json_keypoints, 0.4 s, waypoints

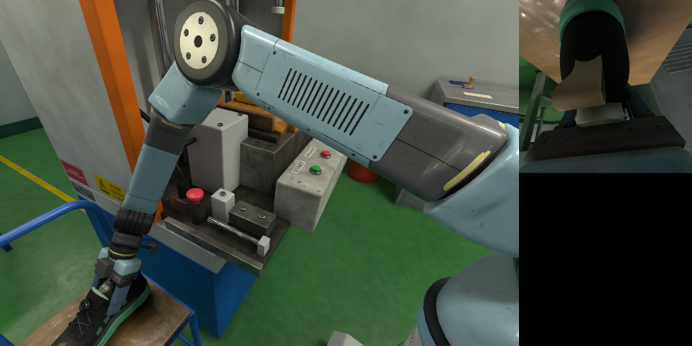R 812 290 570, -10 60 -79, -99 -16 0, 62. Camera 346 310 1173, 50 -67 -55, -78 -62 5
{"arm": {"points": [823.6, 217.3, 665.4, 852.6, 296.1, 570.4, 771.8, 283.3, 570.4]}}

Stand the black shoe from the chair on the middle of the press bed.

{"arm": {"points": [799.6, 171.7, 812.0, 835.3, 242.2, 714.8, 763.6, 242.3, 715.1]}}
